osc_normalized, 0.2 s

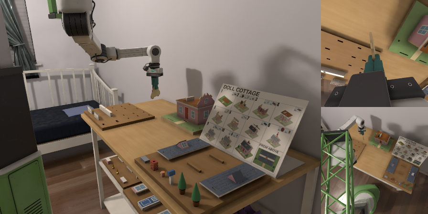R 832 -100 987, -1 0 -100, 1 -100 0, 5. Base. Camera -511 -815 1314, 85 43 -29, 44 -90 -3

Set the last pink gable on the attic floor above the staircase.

[0.029, -0.278, 0.051, -0.005, -0.009, -0.229, 1.00, 0.000, 0.000, 0.000]
